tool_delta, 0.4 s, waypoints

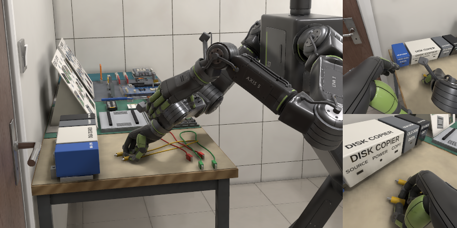R -144 519 1425, -41 87 -27, -53 0 85, 0, tips 18 34 106, 19 56 107, 6 43 67, -10 40 60, -21 39 54. L -5 313 1280, -11 82 56, 98 0 19, 96, tips 15 12 123, 21 -106 124, 4 -106 125, -13 -107 122, -28 -104 102. Base. Camera 515, -1 25 97, 100 2 0

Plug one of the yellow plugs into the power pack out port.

R510501484501500500499t501507497i501493497m500500497r500501497l500501498 L500500500 B500500500
